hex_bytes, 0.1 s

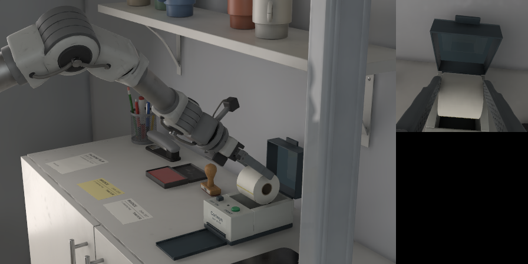R 128 533 1358, 66 63 40, 52 0 -85, 64. Camera 1532, 0 31 95, 100 1 0

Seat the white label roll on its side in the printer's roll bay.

78A8018658008008004DA
